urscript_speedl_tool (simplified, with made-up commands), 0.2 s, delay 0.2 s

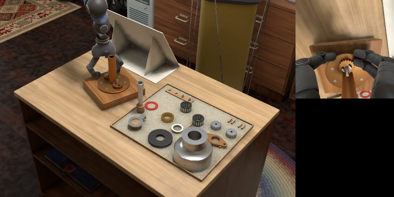R -201 1119 1600, 0 100 1, 92 0 39, 46, tips 0 -34 159, 15 33 160, -15 35 160. Base. Camera 1175, 0 62 78, 100 0 0

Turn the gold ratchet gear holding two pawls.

speedl(in_tool([-0.003, 0.002, 0.000, 0.00, 0.00, 0.00]), a=5)
rq_move(181)
set_thumb([0.000, 0.000, 0.000])
set_index([0.000, 0.000, 0.000])
set_middle([0.000, 0.000, 0.000])
set_base([0.000, 0.000, 0.00])
